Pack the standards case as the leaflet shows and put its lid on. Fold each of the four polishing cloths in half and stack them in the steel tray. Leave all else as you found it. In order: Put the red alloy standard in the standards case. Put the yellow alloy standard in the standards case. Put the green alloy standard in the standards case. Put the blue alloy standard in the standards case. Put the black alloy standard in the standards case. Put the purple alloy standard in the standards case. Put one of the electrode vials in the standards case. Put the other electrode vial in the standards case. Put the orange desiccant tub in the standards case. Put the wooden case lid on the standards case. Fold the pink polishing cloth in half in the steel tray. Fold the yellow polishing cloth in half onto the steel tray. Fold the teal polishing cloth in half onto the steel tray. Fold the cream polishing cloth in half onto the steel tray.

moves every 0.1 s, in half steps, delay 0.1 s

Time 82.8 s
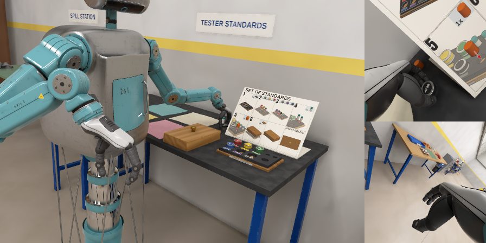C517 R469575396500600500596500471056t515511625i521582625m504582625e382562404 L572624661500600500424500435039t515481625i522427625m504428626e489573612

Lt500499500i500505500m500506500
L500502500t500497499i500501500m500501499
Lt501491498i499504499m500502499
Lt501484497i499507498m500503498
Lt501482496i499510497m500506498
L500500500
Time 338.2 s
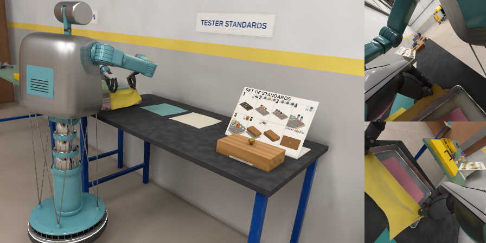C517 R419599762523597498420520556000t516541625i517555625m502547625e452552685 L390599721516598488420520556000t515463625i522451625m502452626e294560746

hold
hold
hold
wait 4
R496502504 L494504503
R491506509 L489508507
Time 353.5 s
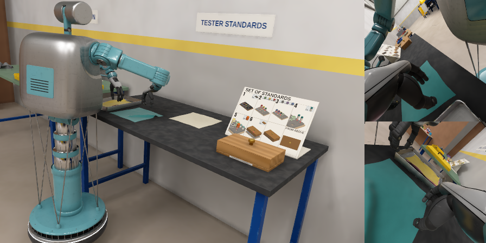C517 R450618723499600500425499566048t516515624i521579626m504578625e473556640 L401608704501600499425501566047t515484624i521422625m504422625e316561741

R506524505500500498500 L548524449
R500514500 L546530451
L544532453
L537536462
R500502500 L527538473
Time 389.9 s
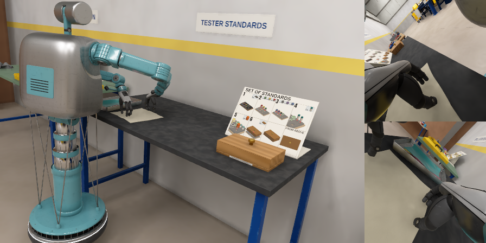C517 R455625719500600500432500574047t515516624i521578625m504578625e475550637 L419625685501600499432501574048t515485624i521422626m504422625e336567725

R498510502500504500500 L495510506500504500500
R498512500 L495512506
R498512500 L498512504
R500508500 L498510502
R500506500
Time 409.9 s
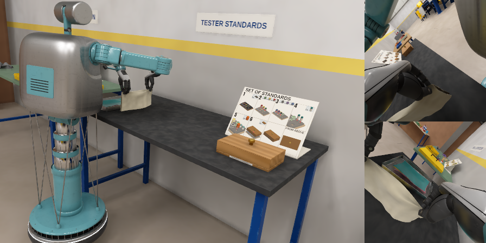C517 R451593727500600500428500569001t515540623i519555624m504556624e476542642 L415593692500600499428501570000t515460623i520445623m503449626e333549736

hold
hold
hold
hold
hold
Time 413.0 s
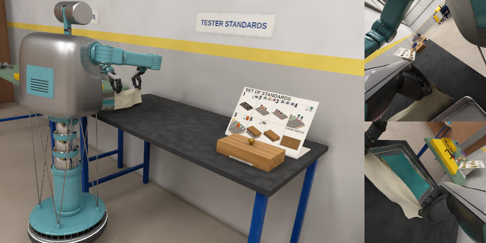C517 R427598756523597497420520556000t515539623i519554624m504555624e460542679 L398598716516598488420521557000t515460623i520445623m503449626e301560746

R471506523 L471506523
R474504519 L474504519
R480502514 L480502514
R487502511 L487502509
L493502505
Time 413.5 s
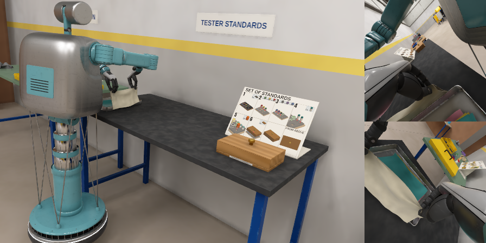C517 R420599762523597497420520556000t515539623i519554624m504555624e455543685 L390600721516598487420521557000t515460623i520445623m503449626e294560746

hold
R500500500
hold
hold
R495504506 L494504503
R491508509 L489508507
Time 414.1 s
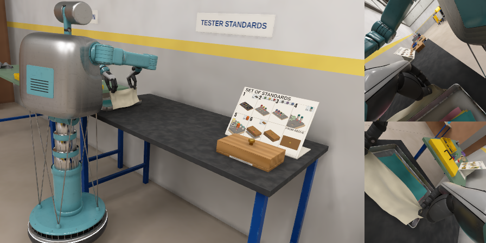C517 R419600762523597498420520557000t515539623i519554624m504555624e454543686 L389600722516598487420520557000t515460623i520445623m503449626e293560746

R484512512 L483512510
R480516516 L480516514
R478518518 L478518516
R478516518 L476518517
R478516516 L476516517
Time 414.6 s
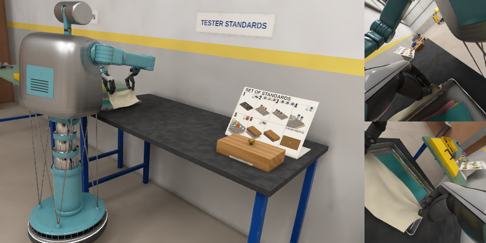C517 R415603766523597497420520557000t515539623i519554624m504555624e449545689 L385603725516598487420521557000t515460623i520445623m503449626e289562746

R478518516 L478516516
R480518518 L478518516
R480516518 L478518516
R478516518e474502517 L478516516
R478516518 L478516516
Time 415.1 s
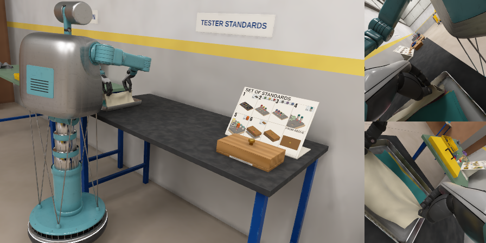C517 R409608770523597497420520557000t515539623i519554624m504555624e443547694 L379608730516598487420521557000t515460623i520445623m503449626e283564745

R478516518 L478518516
R478518516 L476518517
R478518516 L476518517e480498498
R478516518 L478516516
R478516518 L478516516
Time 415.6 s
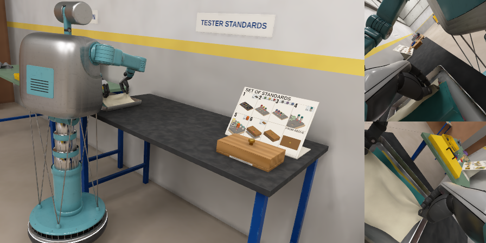C517 R403612775523597497420520556000t515539623i519554624m504555624e435549698 L373613734516598487420521557000t515460623i520445623m503449626e278565743

R478516518 L478516516
R480514516 L478514516
R482512514 L480512514
R487510511 L487510509
R491506507 L491508505
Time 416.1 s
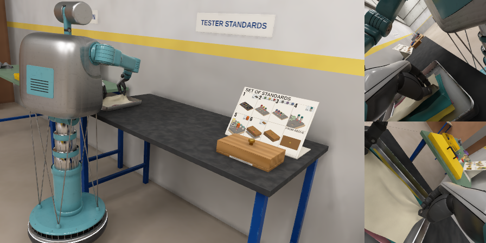C517 R397616779523597497420520557000t515539623i519554624m504555624e425551702 L367616738516598487420521557000t515460623i520445623m503449626e274566742

hold
hold
hold
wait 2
R498502504t502520492i501487495m500495498 L496500502t503480491i500509497m502507496
R495502506t501507497i502497498m500502500 L493500505t501493497i500501500m501498499
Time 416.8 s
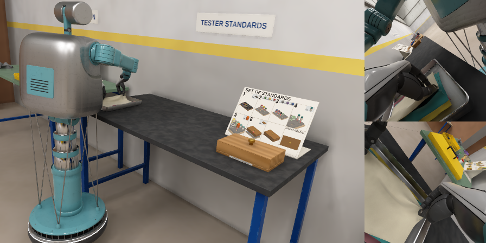C517 R396617780523597498420520557000t515539623i519554624m504555624e423551702 L366618739516598488420520557000t515460623i520445623m503449626e273566742

R493502505t500492501i502509501m500509501 L493502505t500508500i500491502m501487500
R494500503t500487501i502513501m500511501 L494502503t500514501i500488502m500484500
R496500502t499485501i501514501m500510501 Lt500517502i500488502m500485500
Rt500491501i500507501m500505501 Lt500510501i500494501m500493500
Rt500497500i500502500 L500500502t500503500i500499500
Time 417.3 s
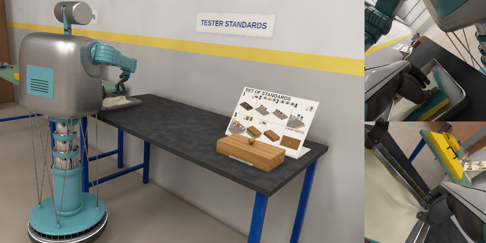C517 R395618781523597498420520557021t515529624i521566625m504566625e420551703 L364618740516598487420520557022t515471624i521434626m504434625e272566742

Ri500499500 Lm500501500
hold
L500498500
R500492500 L500492500
R500482500502500502500 L500484500502500502500
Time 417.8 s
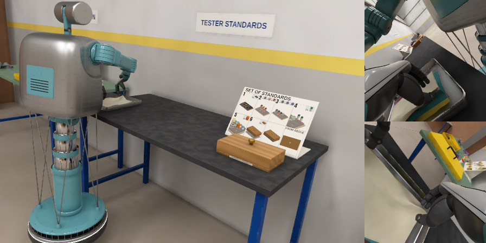C517 R394617781523597498420520557026t515526624i521567625m504568626e420551703 L364617740516598487420520557026t515474624i521433626m504433625e272566742

R500472500504500504500 L500472500504500502500
R502466500504500504500 L502466498504500504500
R502464498504500504500 L504464496504500504500
R507464495503500506500 L507464495503500506500
R513466491505500509500e546486485 L511466491505500509500
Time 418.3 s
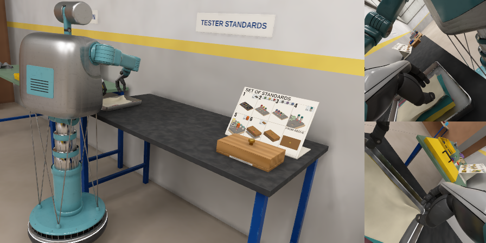C517 R395609781519598501419516557026t515526624i521567625m504568626e426549702 L365609740513599491420516557026t515474624i521433626m504433625e272562744

R517470488507500509500e550488482 L517470488507500509500e519472514
R520476486505500509500 L518474486505500507500
R516478488505500507500 L516476488505500507500
R511484489504500504500 L513482491
R509488493502500504500 L509488495502500504500
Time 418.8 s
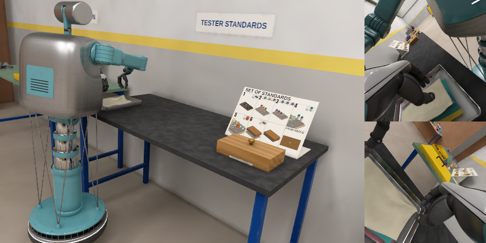C517 R399602778513599506419507558026t515526624i521567625m504568626e437547697 L369602737506600496419507558026t515474624i521433626m504433625e277556747

R504494496 L504494496502500502500
R502498500
hold
hold
hold
R511496491502500502500t500497500i500503500m500503499 L498494500t500503500i500497500m500497500
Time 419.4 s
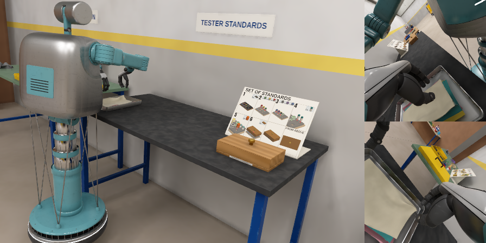C517 R399601777511599506419505558026t515526624i521567625m504568626e440546696 L369601736505600497419506558026t515474624i521433626m504433625e279555748

R526490481504500504500t500491500i500509500m500509499 L496486498500500502500t500508500i500491500m500491500
R544486471505502507500t500486500i500514500m500514500 L496478496502500502500t500514500i500486500m500486500
R553482462505502509500t500483500i500517500m500517500 L495472493504498502500t500517500i500483500m500483500
R557482458505500509500t500482500i500517500m500517500 L491472493t500518500i500483500m500482500
R557486458505500509500t500486500i500513500m500513500e554502448 L489472493502500502500t500515500i500486500m500486500
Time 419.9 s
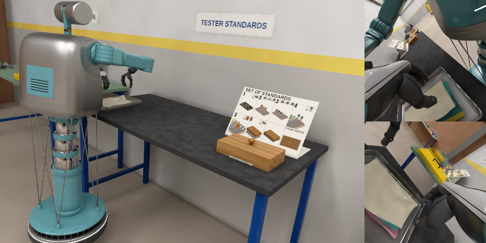C517 R408598772507599510419500559052t515513624i521581626m504581625e450547688 L368597736503600498418504557052t515486624i521419626m504419625e278552748

R559490460505500509500e551500445 L489474493502500504500t500509500
R561494461505498509500 L489476491500498504500
R561498459503498508500 L487476488500498502500
R559500458503498508500 L485478488502498500500
R559500458503498506500 L481482486500496500500
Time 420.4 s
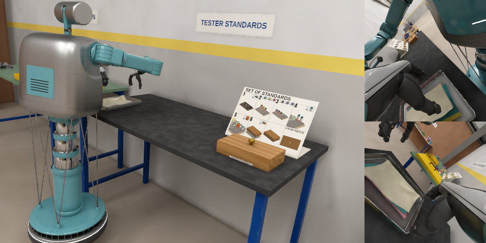C517 R423595761499599515419490558079t515499624i521594626m504594625e463548673 L365589733501600499418501557080t515501624i521406626m504406625e276549749

R561502459503498506500 L481482486500496502500
R561502461503498508500 L480482486500496502500
R561500461503498508500 L480484484500496500500
R559500458503498508500e517498456 L478486483500496500500
R559502460503496506500e515496459 L478488483500496500500
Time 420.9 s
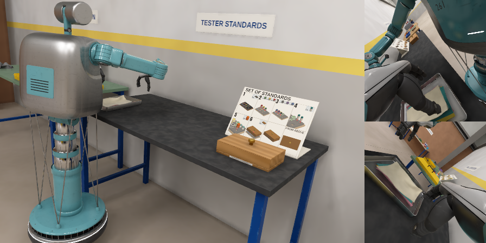C517 R440595750492598519419482556079t515499624i521594626m504594625e470551659 L360585729501600500415501553080t515501624i521406626m504406625e270546748

R554502464503498506500 L480488486
R546500469503498506500 L481490486498498500500
R535500476 L487492490
R524502483500498502500 L491496493500498500500
R513500491500500502500 L494498497e494490499
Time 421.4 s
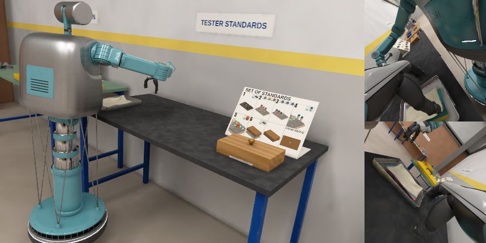C517 R452595741486597522419476553079t515499624i521594626m504594625e473551650 L355582725501600499414501551080t515501624i521406626m504406625e265544747

R504500498
hold
hold
hold
hold
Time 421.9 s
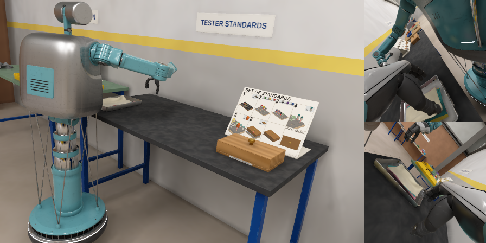C517 R454595740485596522419475553079t515499624i521594626m504594625e473551650 L354581725501600500414501551080t515501624i521406626m504406625e264543746

hold
hold
hold
hold
hold
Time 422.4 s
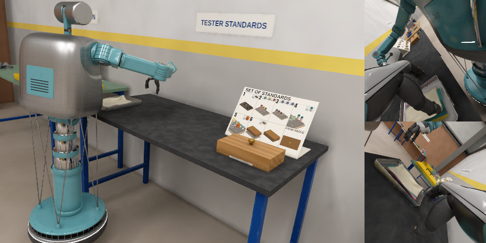C517 R454595740485596522419475553079t515499624i521594626m504594625e473551650 L354581725501600500414501551080t515501624i521406626m504406625e264543746

done
